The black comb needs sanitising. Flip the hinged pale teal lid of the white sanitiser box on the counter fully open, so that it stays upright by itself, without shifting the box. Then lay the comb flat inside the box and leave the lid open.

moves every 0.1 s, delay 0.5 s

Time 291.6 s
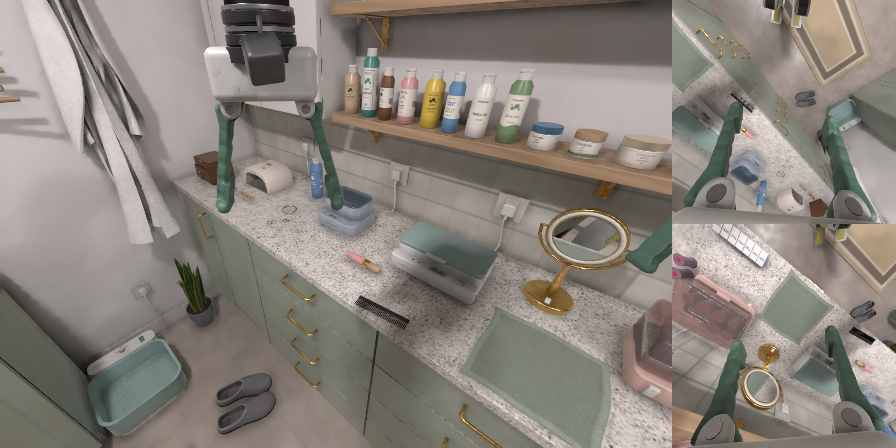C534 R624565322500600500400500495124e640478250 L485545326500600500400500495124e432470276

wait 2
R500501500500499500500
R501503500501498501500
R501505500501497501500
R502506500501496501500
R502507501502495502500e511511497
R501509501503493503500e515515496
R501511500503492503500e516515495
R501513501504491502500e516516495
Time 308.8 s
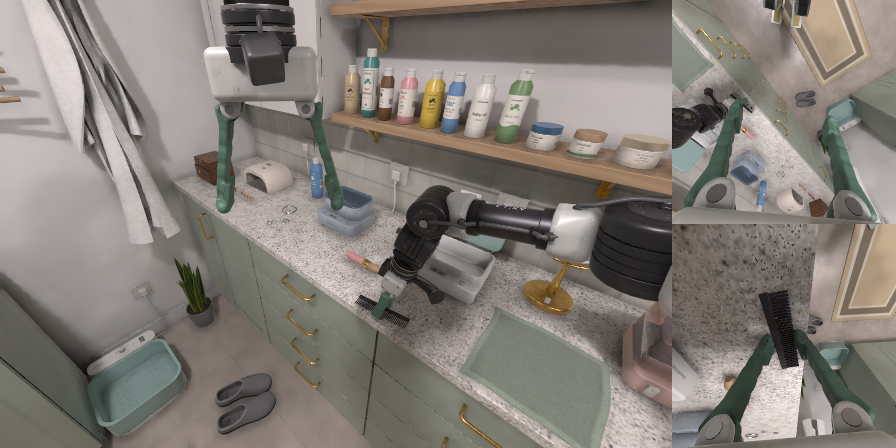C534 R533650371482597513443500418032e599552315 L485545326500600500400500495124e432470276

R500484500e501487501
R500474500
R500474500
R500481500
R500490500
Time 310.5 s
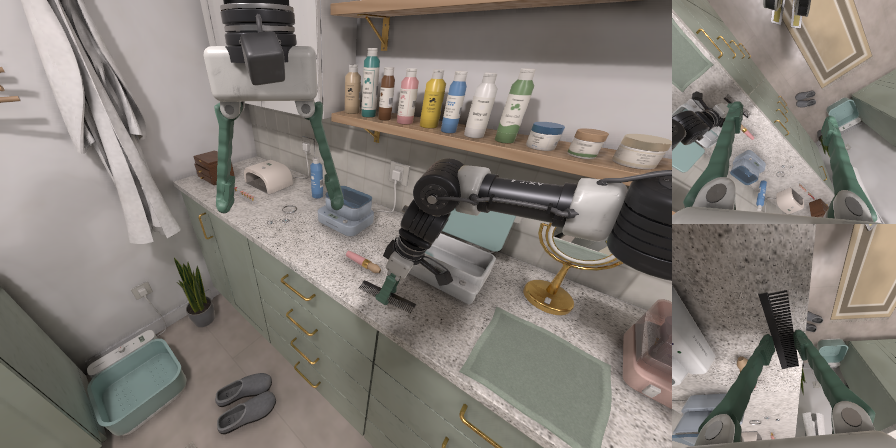C534 R536636373482597514443501418031e601544315 L485545326500600500400500495124e432470276

R540493528504503497500
R542498530504503497500
R544501531504503497500
R543501531504503497500
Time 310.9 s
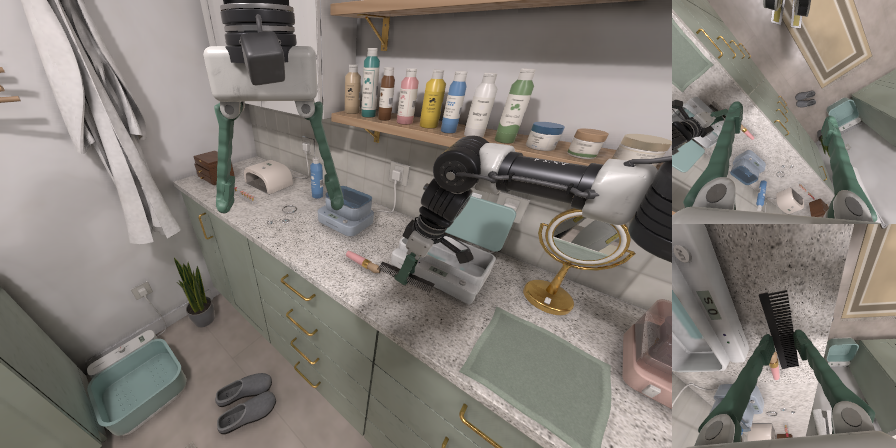C534 R550627383486597518440506420031e604539314 L485545326500600500400500495124e432470276

R542502530504503497500
R539505528504502497500
R531514523502502498500e477511506
R522523517500502500500e468518508
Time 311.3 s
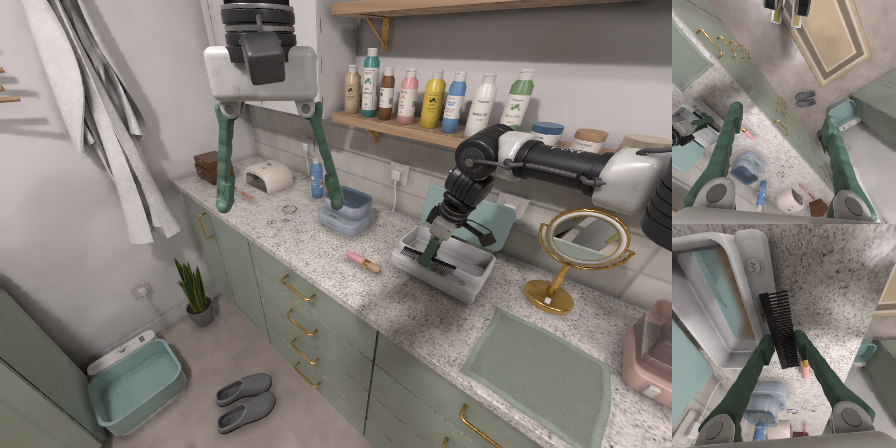C534 R567625396490597523437512423031e605536313 L485545326500600500400500495124e432470276

R512529511499501501500e467526506
R505531506498501502500e469531504
R502528503498500502500
R501522503499500501500
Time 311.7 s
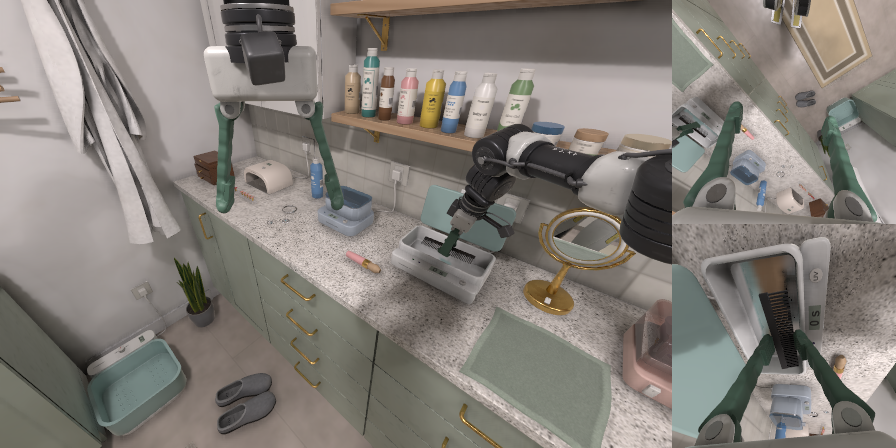C534 R585626408494596527435517426031e601538315 L485545326500600500400500495124e432470276

R500516502499500501500
R500510501
R500505500e504500500
hold
